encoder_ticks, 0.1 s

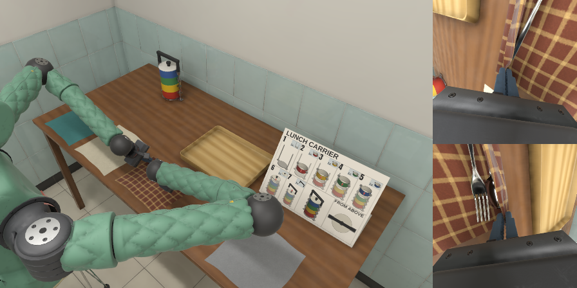R joints 88 40 -114 130 36 -77 13, 644 -94 814, 56 0 -83, 83 0 56, 6. L joints 90 44 -117 131 35 -73 11, 644 130 811, 56 -1 -83, -83 0 -56, 2. Torso joints 638. Base. Camera 13 -840 1931, 55 49 -68, 66 -75 -1
3050,2505,750,3522,2459,1175,2195,6,3070,2552,720,3535,2447,1215,2177,2,638,0,0,2048

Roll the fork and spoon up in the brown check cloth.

3048,2505,749,3524,2454,1173,2197,6,3068,2552,719,3538,2436,1209,2181,0,638,0,0,2048
